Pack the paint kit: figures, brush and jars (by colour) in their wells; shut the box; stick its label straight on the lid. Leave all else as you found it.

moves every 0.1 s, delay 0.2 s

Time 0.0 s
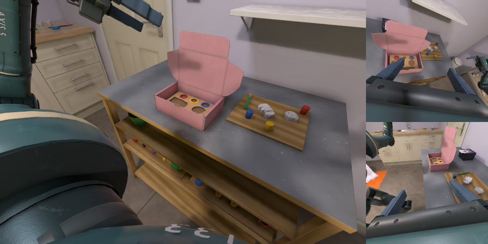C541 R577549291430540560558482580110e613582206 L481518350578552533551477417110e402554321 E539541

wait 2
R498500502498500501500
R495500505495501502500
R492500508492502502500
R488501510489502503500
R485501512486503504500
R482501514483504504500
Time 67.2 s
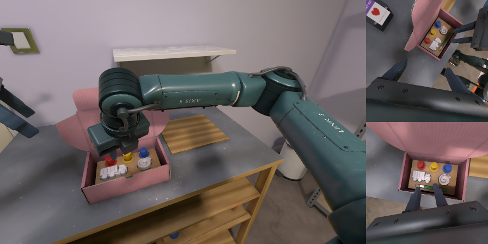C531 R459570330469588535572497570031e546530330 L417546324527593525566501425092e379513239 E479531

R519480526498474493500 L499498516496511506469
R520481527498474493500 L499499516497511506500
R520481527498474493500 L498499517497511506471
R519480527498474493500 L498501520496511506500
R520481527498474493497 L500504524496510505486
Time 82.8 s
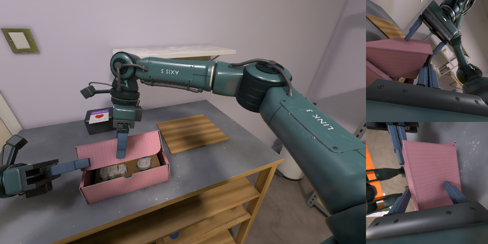C531 R454572335479595478463513592086e538527329 L442572321593501538531441425002e371562228 E479531

hold
L497499499499501499500
L490498495
L482498492
R502509502 L476498490
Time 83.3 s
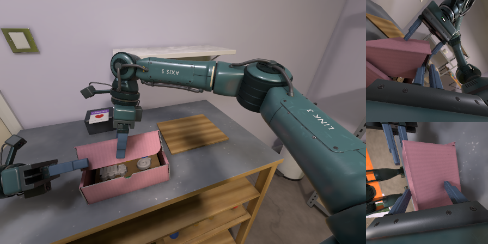C531 R454572335478595479463512592085e538527329 L441571320593501537530440426013e370561228 E479531

R504510505501501498490 L472499489
R504511507502501499500 L470500489
R503511506503501499481 L469501489
R501507504503501500500 L474503491
R501505502502501500500 L481502494
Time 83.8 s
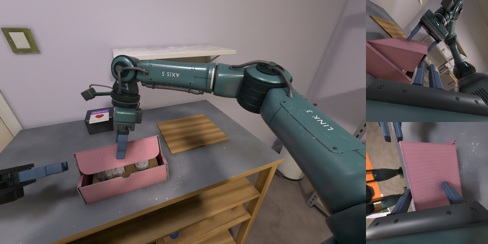C531 R454574336477595481462510592072e539528329 L429570315593500537530440426012e369560222 E479531

hold
R501506502501500500500 L498501501
R502509500504500501500
R502511499506500502500
R502511499507500502500
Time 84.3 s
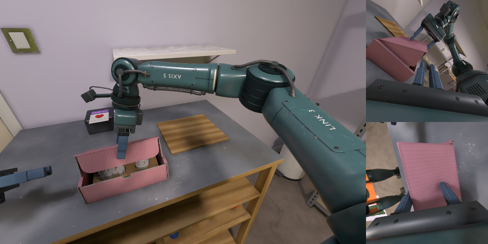C531 R454575336476596485462504593065e540527329 L422571312593500537530440426012e368559218 E479531

R503511498507500502500
R503512497507500503500
R503512497508500503500
R503512497508500503500
R503510497505500502500
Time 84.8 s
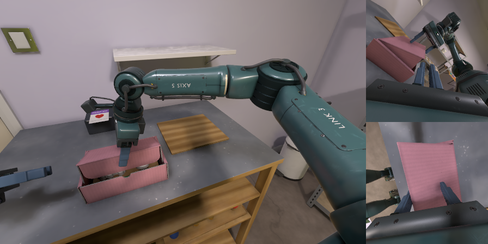C531 R454579335469595501463487592065e546526329 L422571312593500537530440426012e368559218 E479531

R502506498501500500500
hold
R502503499
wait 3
L500501500
hold
L500501500
hold
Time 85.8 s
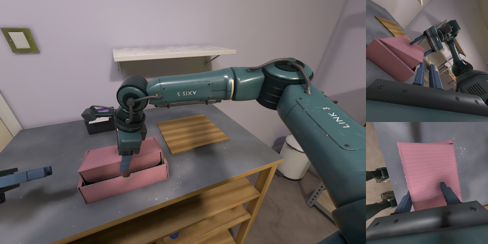C531 R455581335466594508464479591065e548526329 L422571312593500537530440426012e368559218 E479531

hold
R504504495494500497516
R505506491489500495528
R505509491487500494500
R504510494488500495516
R502511497491501497500
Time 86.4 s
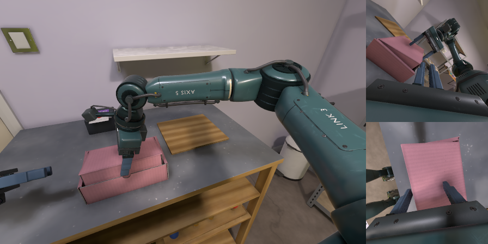C531 R456582332470595500463488592083e547527330 L422571312593500537530440426012e368559218 E479531

R501510500495501498500
R501507500
R501504500499500499500
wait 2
R501505500
R501507500
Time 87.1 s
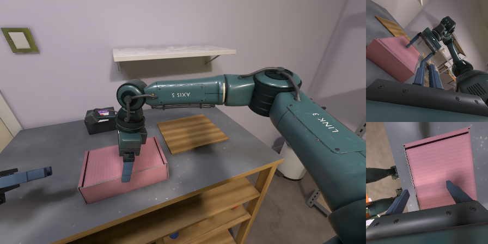C531 R456586331474596491463499593094e545530330 L422571312593500537530440426012e368559218 E479531

hold
hold
R501491501 L497485509500499501500
R503476502497501500486 L495471518501499504503e499487511
R511467507497502505500e519488498 L496471523503498509500
R521471512497503509474 L498480524505497514500
